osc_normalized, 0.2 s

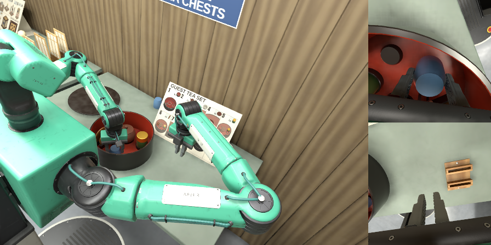R 439 -270 228, 0 1 -100, 0 -100 -1, 15. L 363 28 65, 0 1 -100, -77 64 1, 55. Base. Camera -119 -559 929, 67 35 -66, 57 -81 15

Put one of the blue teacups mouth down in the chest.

[0.000, 0.000, 0.000, 0.000, 0.000, 0.000, 0.73, 0.002, 0.001, -0.029, 0.000, 0.000, 0.000, 0.23, 0.000, 0.000, 0.000]
